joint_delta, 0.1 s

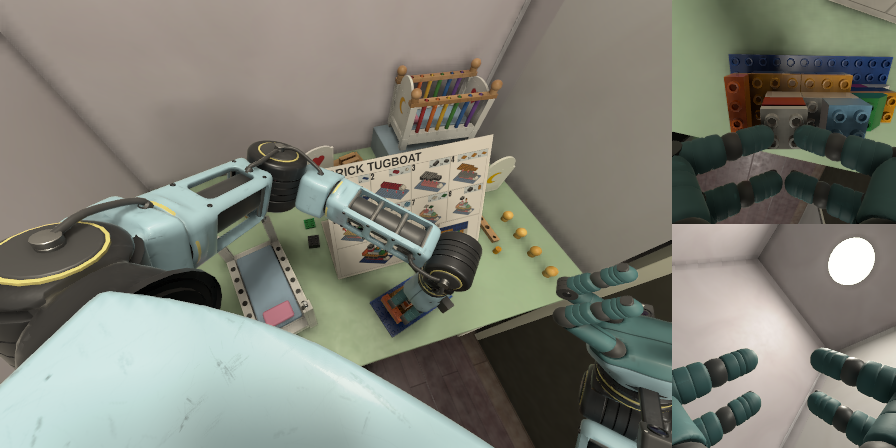R joints -29 10 6 137 -21 64 97, 297 -166 470, 16 50 85, -1 -86 51, 34, tips 19 -25 109, 19 25 109, -19 25 110, -19 -25 110. L joints 66 11 -96 101 -115 85 62, 335 -43 91, 1 0 -100, 86 -51 1, 12, tips 19 14 109, 19 -14 108, -19 -9 106, -19 8 106. Torso joints 733. Base. Head 29 57. Camera 111 33 661, 47 26 -84, 48 -88 0

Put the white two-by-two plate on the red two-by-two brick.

R501500500499500499501501t500500501i500500501m500500500r500500500 L492498493488493488494488t500496498i500506498m500499500r500500500 B500500500
